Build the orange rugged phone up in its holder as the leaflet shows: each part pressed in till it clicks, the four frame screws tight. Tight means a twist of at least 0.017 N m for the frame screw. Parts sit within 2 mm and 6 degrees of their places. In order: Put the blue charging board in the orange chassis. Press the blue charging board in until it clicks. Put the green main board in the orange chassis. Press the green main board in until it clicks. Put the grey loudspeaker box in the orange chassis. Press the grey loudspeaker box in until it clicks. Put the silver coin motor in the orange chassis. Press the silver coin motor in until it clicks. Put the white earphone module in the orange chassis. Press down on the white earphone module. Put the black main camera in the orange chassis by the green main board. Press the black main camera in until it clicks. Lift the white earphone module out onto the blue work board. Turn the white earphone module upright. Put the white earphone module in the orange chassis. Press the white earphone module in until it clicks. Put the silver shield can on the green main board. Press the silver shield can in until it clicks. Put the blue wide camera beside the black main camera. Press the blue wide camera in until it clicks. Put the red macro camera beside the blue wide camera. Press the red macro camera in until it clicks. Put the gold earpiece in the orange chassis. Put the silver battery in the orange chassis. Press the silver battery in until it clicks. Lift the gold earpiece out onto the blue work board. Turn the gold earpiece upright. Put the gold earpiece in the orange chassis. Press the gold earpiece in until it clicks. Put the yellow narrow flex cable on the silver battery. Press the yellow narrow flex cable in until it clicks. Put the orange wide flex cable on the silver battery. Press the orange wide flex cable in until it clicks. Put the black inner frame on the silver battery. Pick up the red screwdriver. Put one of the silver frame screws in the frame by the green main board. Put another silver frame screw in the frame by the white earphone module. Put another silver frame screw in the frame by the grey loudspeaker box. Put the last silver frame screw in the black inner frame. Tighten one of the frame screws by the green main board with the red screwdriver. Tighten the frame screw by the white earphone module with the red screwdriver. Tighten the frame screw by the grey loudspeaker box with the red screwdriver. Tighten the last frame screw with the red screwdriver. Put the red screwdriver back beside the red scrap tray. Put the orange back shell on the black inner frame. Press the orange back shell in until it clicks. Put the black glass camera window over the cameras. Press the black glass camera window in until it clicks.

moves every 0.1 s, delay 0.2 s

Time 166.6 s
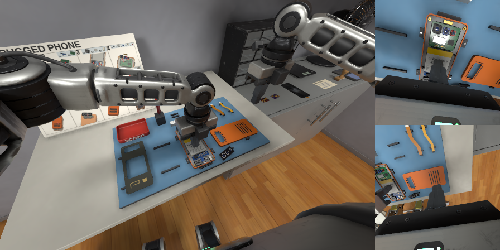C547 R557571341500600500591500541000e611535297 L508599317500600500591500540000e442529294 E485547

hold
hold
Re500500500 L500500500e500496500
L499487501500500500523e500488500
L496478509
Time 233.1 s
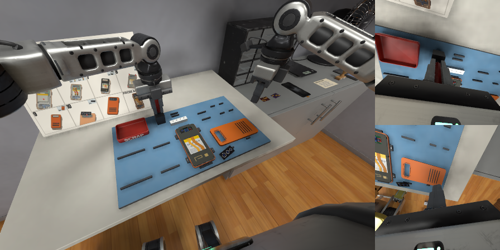C547 R555570341500600500560500580000e609537299 L474586347500600500591500541012e429524291 E485547

R445517506500469500500e463504527 L500473500
R446520506500469500500 L499477498
R447522506500469501500 L496480487
R447524505500469501500 L491482475
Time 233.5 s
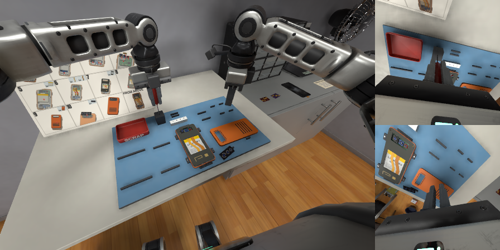C547 R534575343501600500526500597010e595537310 L474576347500600500591500541012e429519290 E485547

R448524506501471501500 L484485460
R452524506501474500500 L480487450e456487477
R462522504500481500500 L479490445e457487473
R473517503500488501500 L479493444
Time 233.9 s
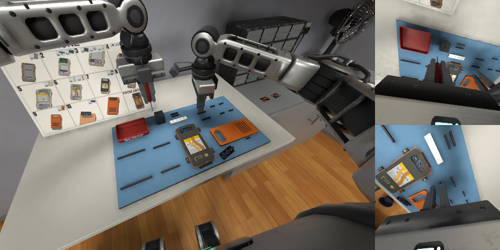C547 R510584346500600500479500598010e576541319 L470568336500600501591500541012e418514285 E485547

R486509502501494501500 L480497444
L481500447
L484503458
L488506470
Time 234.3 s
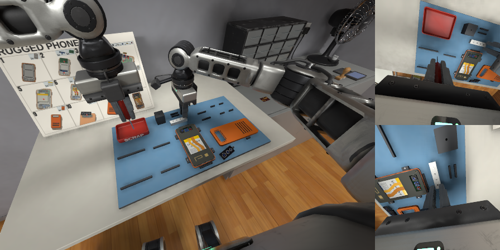C547 R498592347500600500459500591010e564544321 L461565312500600501591499541012e400510273 E485547

L494505484e493499491
hold
hold
hold
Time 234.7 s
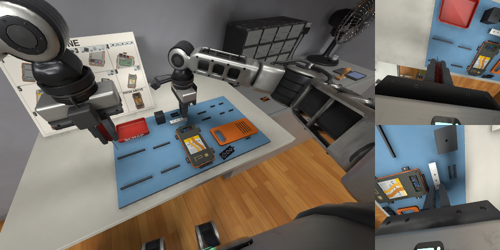C547 R498592347500600500459500591010e565544321 L456566299500600501591500541012e392511265 E485547

R500506500
R501511500
R501511500
R500507500
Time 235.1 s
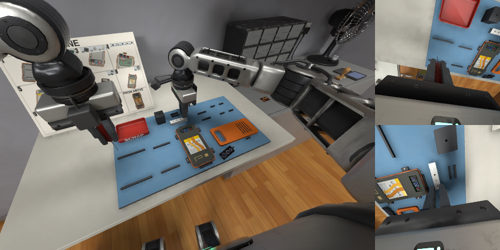C547 R498593347500600500459500591010e565544321 L456566298500600500591500541012e392511265 E485547

R500503500
R500501500
R500501500500500500490
hold
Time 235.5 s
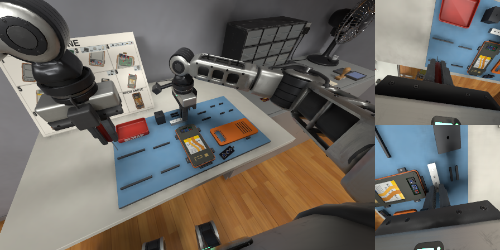C547 R498596347500600500459500591010e565546320 L456566298500600500591500541012e392511265 E485547

R500500500
hold
hold
hold
R500494500
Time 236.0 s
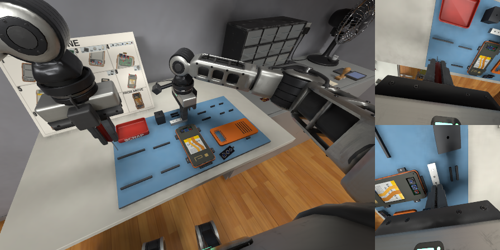C547 R498596347500600500459500591002e565546320 L456566298500600500591500541012e392511265 E485547

R500488499
R497485493
R494486485
R490493475
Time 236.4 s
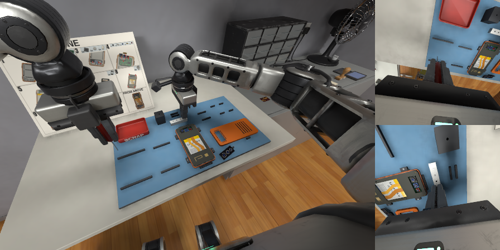C547 R498593347500600500459500591002e565545320 L456566298500600500591500541012e392511265 E485547

R487501468
R489509473
R493513483
R496509492499500500500
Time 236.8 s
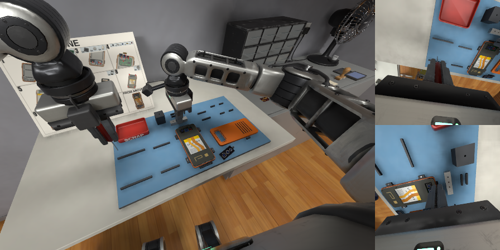C547 R493591336500600501459499591002e564545320 L456566298500600500591500541012e392511265 E485547

R499503497
hold
hold
hold
hold
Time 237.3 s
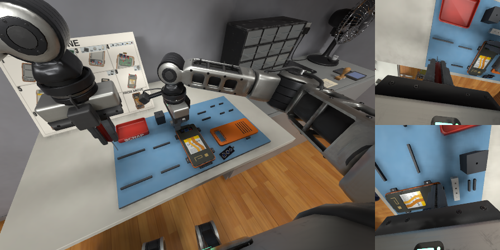C547 R492594332500600500459500591002e563547320 L456566298500600500591500541012e392511265 E485547

R500503500
R499505501
R499505501
R500503500
R500503500
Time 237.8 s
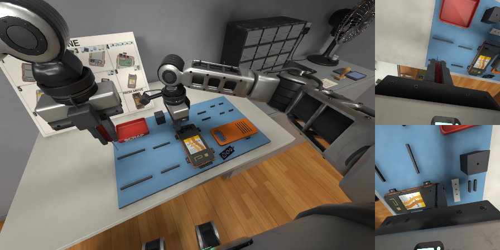C547 R492595333500600500459500591002e563548320 L456566298500600500591500541012e392511265 E485547

R500503500
R500502500
R500501500
R500501500
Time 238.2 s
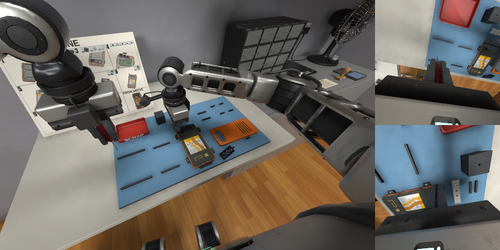C547 R492597333500600500459500591002e563548320 L456566298500600500591500541012e392511265 E485547

hold
R500500500
hold
R500500500500504500500e500496501
R500500500500522500500
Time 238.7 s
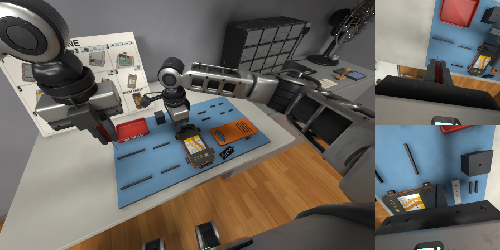C547 R492597333500600500459500591002e563549320 L456566298500600500591500541012e392511265 E485547

R500500500500542500500
R500500500500551500500
R500500500500552500500
R500500500500552500500
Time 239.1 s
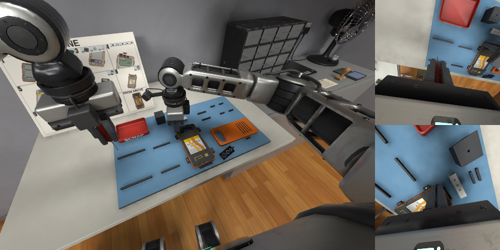C547 R492597333500600500501500600002e563549320 L456566298500600500591500541012e392511265 E485547

R500500500500549500510
R500500500500531500508
hold
hold
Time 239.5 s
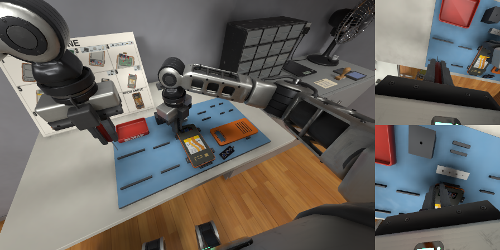C547 R492597333500600500568500574012e562552319 L456566298500600500591500541012e392511265 E485547

R500498500
R500492500500500500500
R500486500500499500500
R500485504500491500500e500489503
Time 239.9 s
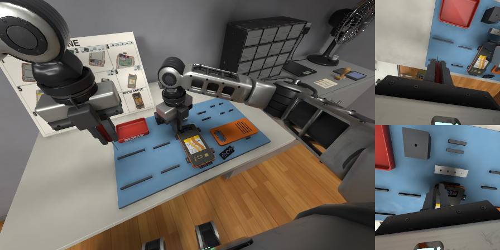C547 R492596333500600500570500571010e562553319 L456566298500600500591500541012e392511265 E485547

R501486508500481500500e500485504
R503490512500471500500e501488503
R503493513500464500500
R503497514500461500500 L500500500
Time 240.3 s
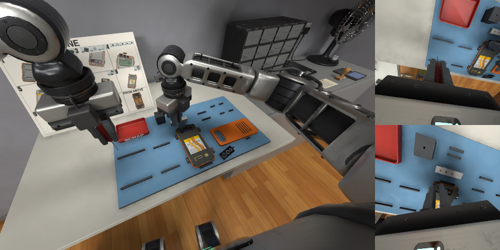C547 R492590335500600500555500584010e562548320 L456566298500600500591500541012e392511265 E485547

R503499514500460500500
R503502514500461500500
R503504514500463500500
R502507512500470500500
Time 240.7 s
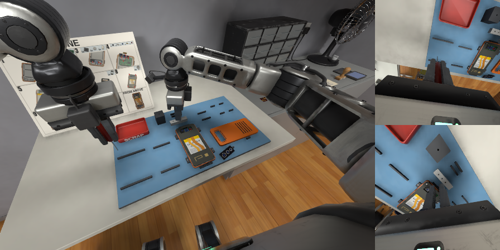C547 R494589341500600500499500600010e562545321 L456566298500600500591500541012e392511265 E485547

R502508509501479500500
R501506504501489500500
hold
R500500500
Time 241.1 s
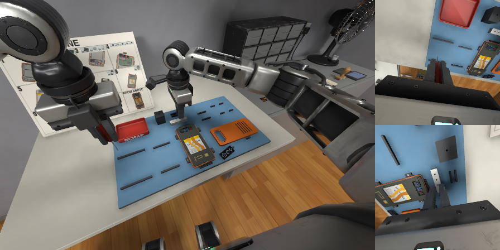C547 R495592346500600500460500592010e562545321 L456566298500600500591500541012e392511265 E485547

R500500500500500500500
hold
R500501500
R500506500
R500510500
R500509500
R499506501
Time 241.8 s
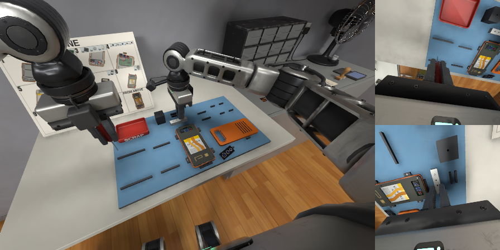C547 R495593346500600500459500591010e562545321 L456566298500600500591500541012e392511265 E485547

R499504501
R500502500
hold
hold
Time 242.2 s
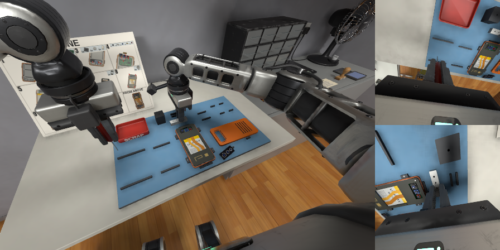C547 R494596346500600500459500591010e562547320 L456566298500600500591500541012e392511265 E485547

R500500500500500500489
hold
hold
hold
hold
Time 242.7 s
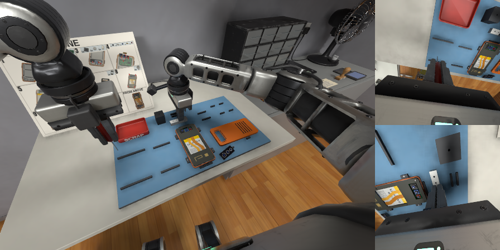C547 R494596346500600500459500591002e562547320 L456566298500600500591500541012e392511265 E485547

hold
R500494500
R501488498
R507486489
R516487478e522494498
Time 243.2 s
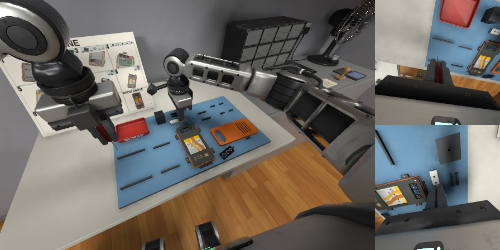C547 R494595346500600500459500591002e562546320 L456566298500600500591500541012e392511265 E485547

R524491466
R529495457
R532499452
R533502452
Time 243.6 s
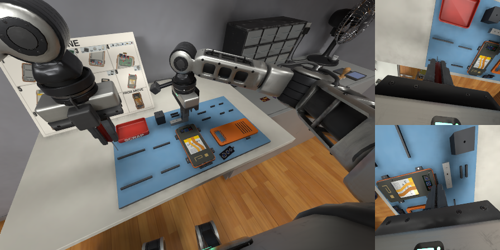C547 R501590337500600501459499591002e570545319 L456566298500600500591500541012e392511265 E485547

R532505453
R530507456
R524509465
R516510475
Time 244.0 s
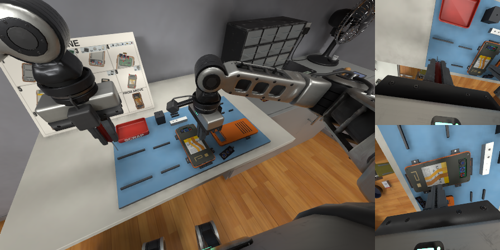C547 R515590316500600501459499591002e586547314 L456567298500600500591500541012e392511265 E485547

R508507486
hold
R500501500
hold
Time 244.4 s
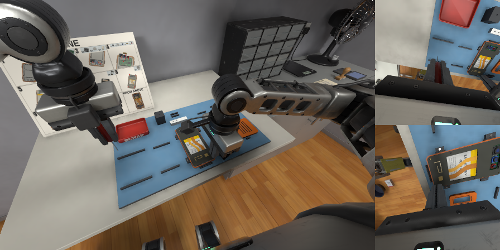C547 R522594305500600500459500591002e594548309 L456566298500600500591500541012e392511265 E485547

hold
hold
R500503500
R500505500
R500505501
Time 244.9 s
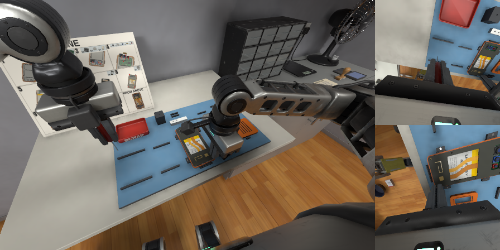C547 R522594305500600500459500591002e594549309 L456566298500600500591500541012e392511265 E485547

R500504501
R500503500
R500502499
R500502500
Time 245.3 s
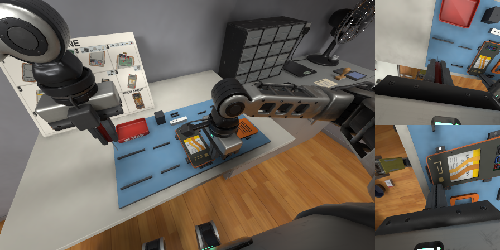C547 R522596305500600500459500591002e594549309 L456566298500600500591500541012e392511265 E485547

R500502500
hold
hold
R500500500500522500500e501500500
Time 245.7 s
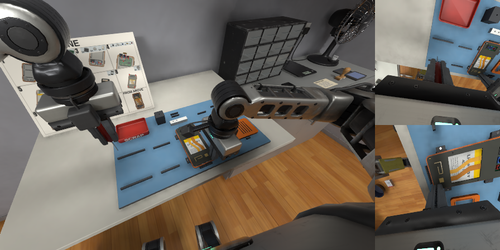C547 R522597305500600500459500591002e594550308 L456566298500600500591500541012e392511265 E485547

R500500500500544500500
R500500500500552500500
R500500500500552500500
R500499500500552500500
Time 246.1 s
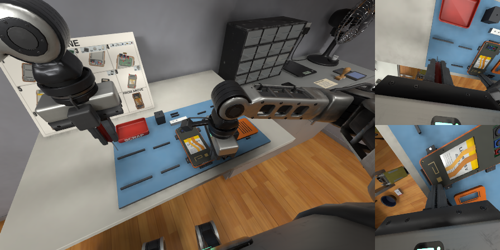C547 R522597305500600500491500600002e594550308 L456566298500600500591500541012e392511265 E485547

R500500500500549500510e500501500
R500500500500531500508
R500500500500511500500
hold
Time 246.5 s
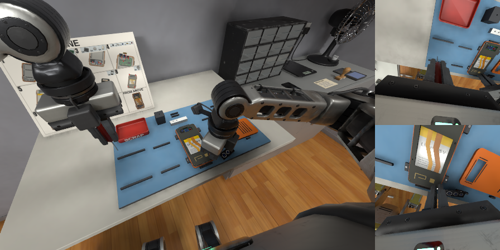C547 R522597305500600500563500578012e594552308 L456566298500600500591500541012e392511265 E485547

R500499500
R500492500
R499486502500499500500
R491485510500492500500
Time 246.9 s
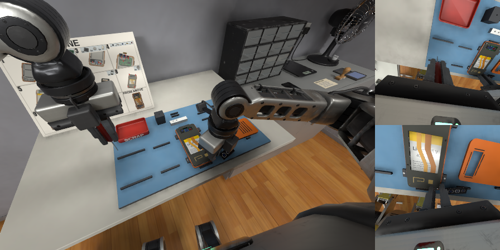C547 R522597305500600500570500571012e594552308 L456566298500600500591500541012e392511265 E485547

R483486521500484500500
R474489533500473500500
R468492542500463500500
R464496545500458500500
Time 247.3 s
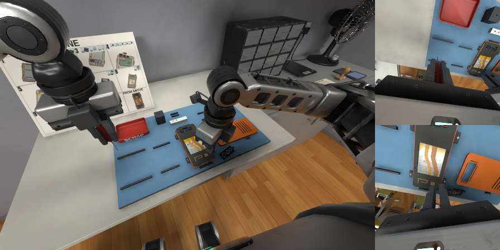C547 R519590310500600500561500579010e589549311 L456566298500600500591500541012e392511265 E485547

R464499546500457500500
R465503545501458500500
R467505542501461501500
R473508534501470501500
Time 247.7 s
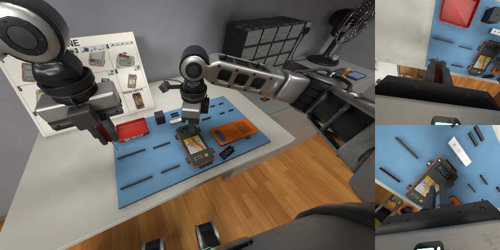C547 R504588329500600499506501600010e573547318 L456566298500600500591500541012e392511265 E485547

R481509525501481500500
R491506513501491500500
R498503504
hold
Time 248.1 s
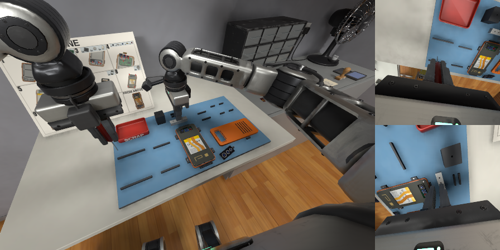C547 R492591343500600499461501592010e559545321 L456566298500600500591500541012e392511265 E485547

hold
R500506500
R500511500
R500510500
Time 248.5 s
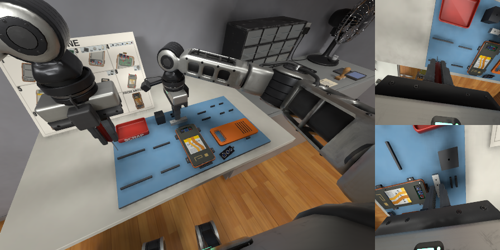C547 R491592344500600500459500591010e559545321 L456566298500600500591500541012e392511265 E485547

R500506500
R500504500
hold
hold
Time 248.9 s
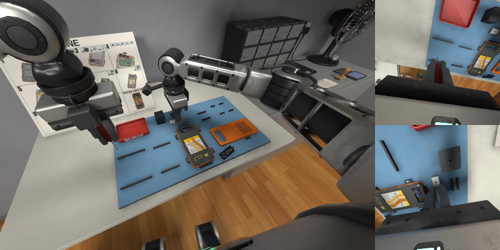C547 R491596344500600500459500591010e559547321 L456566298500600500591500541012e392511265 E485547

R500500500500500500490
hold
hold
hold
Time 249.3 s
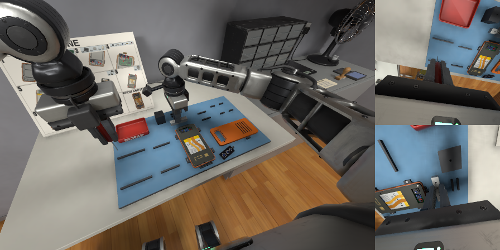C547 R491596345500600500459500591002e559547320 L456566298500600500591500541012e392511265 E485547

hold
hold
R500494500
R500488498
R504486488
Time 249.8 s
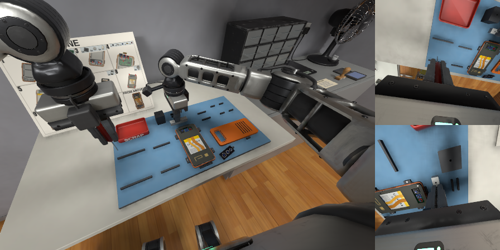C547 R491596344500600500459500591002e559547320 L456566298500600500591500541012e392511265 E485547

R509487475e515494500
R514491461
R517495451
R519499447
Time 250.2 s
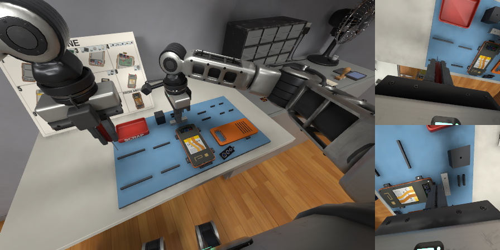C547 R494590337500600501459499591002e562545321 L456566298500600500591500541012e392511265 E485547

R519501446
R519505447
R517508451
R514510460
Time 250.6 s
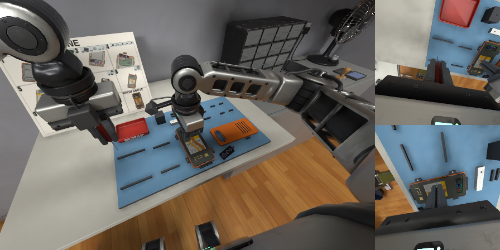C547 R502590314500600501459499591002e572547318 L456566298500600500591500541012e392511265 E485547

R510510472
R505507485
hold
hold
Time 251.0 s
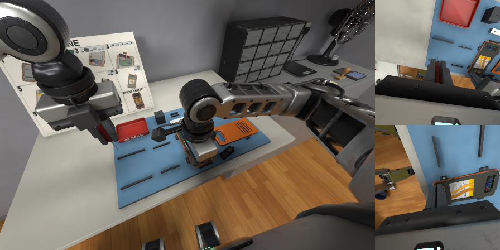C547 R507594299500600500459500591002e576551316 L456566298500600500591500541012e392511265 E485547

hold
R499502500
R499505501
R500506501
R500504500
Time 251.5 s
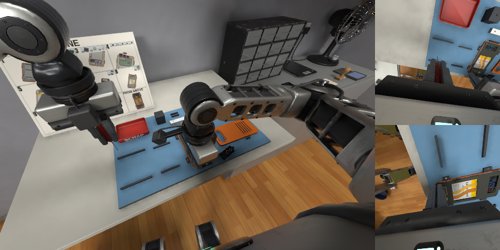C547 R507594298500600500460500591002e576552316 L456566298500600500591500541012e392511265 E485547

R500502500
R500502500
R500502500
R500502500
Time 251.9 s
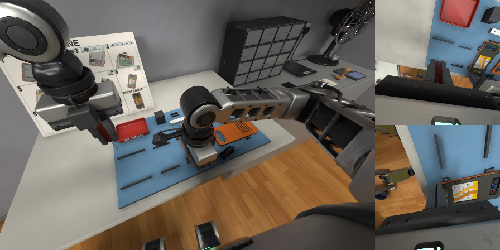C547 R507596298500600500459500591002e576553316 L456566298500600500591500541012e392511265 E485547

hold
hold
hold
R500500500500522500500
